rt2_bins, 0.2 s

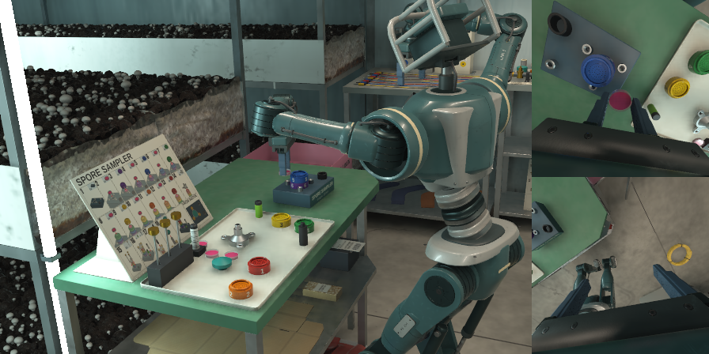R 354 -325 1207, 0 0 -100, 0 -100 0, 110. L 513 121 983, 1 0 -100, -51 86 -1, 38. Base. Camera -866 1485 1653, 69 -64 -34, -69 -72 -6

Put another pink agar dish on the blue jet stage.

0 128 128 128 128 128 128 0 127 100 133 128 128 129 171 128 128 128
